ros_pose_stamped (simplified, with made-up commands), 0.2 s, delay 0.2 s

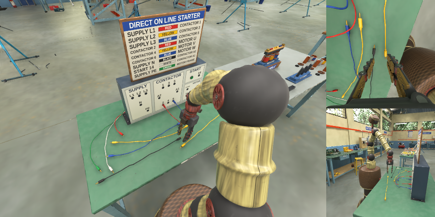R 414 -151 89, -4 16 -99, -96 -27 0, 42. Base. Head -25 46. Camera 47 155 803, 63 -30 -72, -43 -90 0
pose: {position: {x: 0.4141, y: -0.1506, z: 0.0894}, orientation: {x: -0.793, y: 0.604, z: 0.065, w: 0.050}}
gripper: {position: 0.0418}
base: {forward: 0.0000, left: 0.0000, turn_left: 0.000}
head: {pan: -0.443, tilt: 0.803}

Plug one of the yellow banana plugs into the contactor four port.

pose: {position: {x: 0.3906, y: -0.1490, z: 0.0751}, orientation: {x: -0.799, y: 0.596, z: 0.067, w: 0.047}}
base: {forward: 0.0001, left: -0.0001, turn_left: 0.000}
